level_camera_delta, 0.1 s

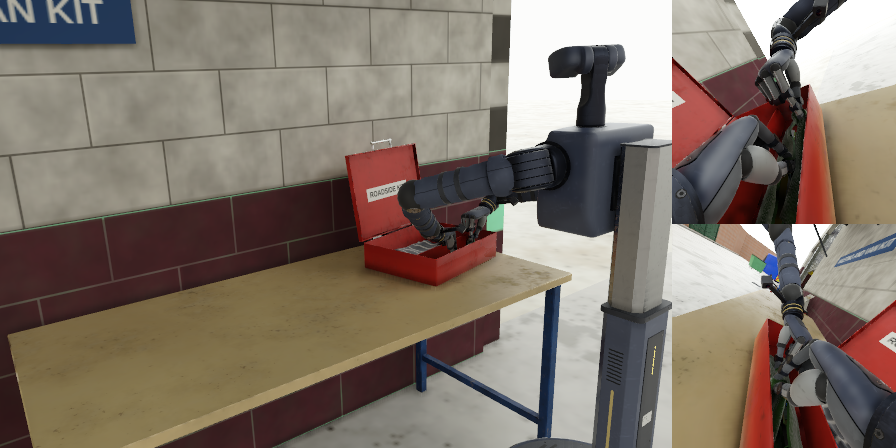R 481 590 1942, -26 92 -30, -81 -38 -46, 0, tips 15 41 125, 22 55 126, 7 45 63, -10 43 56, -22 42 51. L 409 626 1908, 33 90 28, -35 39 -85, 0, tips 16 -38 125, 17 -54 126, 7 -45 63, -10 -43 56, -22 -42 51. Base. Camera 697, -1 25 97, 100 4 0

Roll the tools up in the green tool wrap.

R501500500500500500501t502519493i497481492m500500500r500500500l500500500 L501501499499501499500t501480492i503521491m500500500r500500500l501500500 B500500500
